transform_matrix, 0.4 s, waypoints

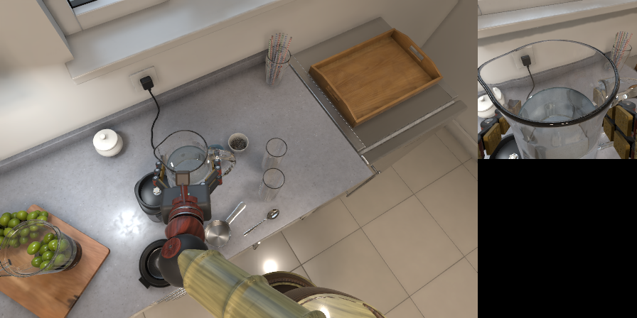R 504 -344 310, 32 -80 -51, -93 -37 0, 105. Camera 339 -102 964, 7 -39 -92, -96 -27 4
matrix: 0.189 -0.928 0.321 0.504 -0.472 -0.372 -0.799 -0.344 0.861 -0.001 -0.508 0.310; gripper: 0.105

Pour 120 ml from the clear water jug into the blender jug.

matrix: 0.255 -0.870 0.421 0.580 -0.443 -0.492 -0.750 -0.272 0.860 0.004 -0.511 0.308; gripper: 0.096
